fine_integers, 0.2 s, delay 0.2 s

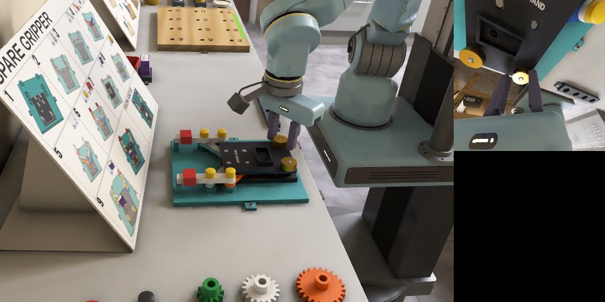R 380 330 901, 0 0 -100, 65 -76 0, 32. Camera 583 1030 1337, -14 -82 -55, -99 12 7
37963,33014,90119,-29422,-10912,-16,3191

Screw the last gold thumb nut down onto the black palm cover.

38651,33709,90109,-24104,-20087,-3,3191
